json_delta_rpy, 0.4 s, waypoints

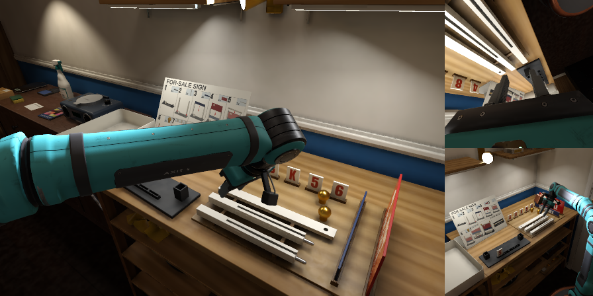R 596 -122 171, 4 53 -85, -97 23 9, 44. Base. Camera 202 -448 600, 64 57 -52, 65 -76 -4

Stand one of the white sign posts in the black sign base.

{"arm": {"position": {"x": 14.0, "y": -76.6, "z": -58.5}, "rotation": {"roll": 4.7, "pitch": -5.3, "yaw": 15.9}}, "base": {"forward": 0.1, "left": -0.1, "turn_left": 0.0}}
